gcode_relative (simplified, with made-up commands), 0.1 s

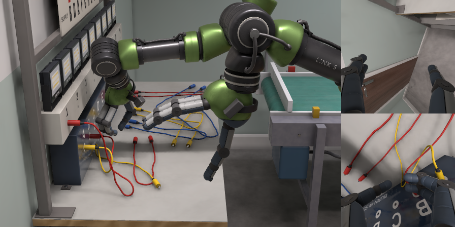R 580 -216 83, 15 0 -99, 53 85 8, 23, tips 0 -20 129, 12 20 131, -12 20 130. L 389 252 260, 71 7 -70, -70 -7 -71, 126, tips 0 75 145, 12 -74 147, -12 -74 147. Base. Camera 367 1064 645, 5 -93 -37, -100 -4 -2

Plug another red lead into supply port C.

T1 G91 G1 X-8.0 Y-17.2 Z-2.9 A0.7 B-0.5 C-7.9 S23.0
